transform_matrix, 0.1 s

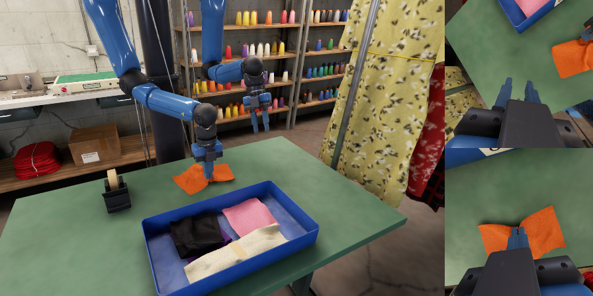R 440 17 43, 0 0 -100, -3 -100 0, 3. L 422 239 169, 37 0 -93, -65 -71 -26, 30. Base. Camera 1112 -232 548, -79 36 -49, 42 91 -1
right matrix: 1.000 -0.028 0.001 0.440 -0.028 -1.000 0.001 0.017 0.001 -0.001 -1.000 0.043; gripper: 0.003
left matrix: 0.659 -0.652 0.375 0.422 -0.703 -0.711 0.000 0.239 0.267 -0.263 -0.927 0.169; gripper: 0.030
base: 0.000 0.000 0.000

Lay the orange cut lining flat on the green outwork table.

right matrix: 1.000 -0.028 0.001 0.443 -0.028 -1.000 0.000 0.017 0.001 0.000 -1.000 0.037
